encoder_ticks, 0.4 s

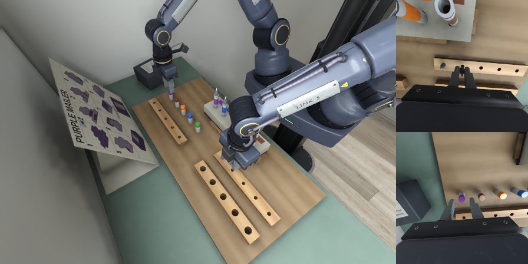R joints 7 29 -8 93 -19 55 0, 481 -336 84, 0 0 -100, 6 100 0, 36. L joints -17 44 0 90 -24 55 29, 503 85 69, 0 0 -100, 6 100 0, 12. Torso joints 466. Camera 742 252 611, -33 -50 -80, -80 59 -4
2127,2380,1957,3103,1830,2674,2051,36,1855,2543,2049,3067,1779,2675,2373,12,466

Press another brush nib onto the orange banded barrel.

2127,2380,1957,3103,1830,2674,2051,36,1779,2443,2069,3098,1804,2769,2426,0,466
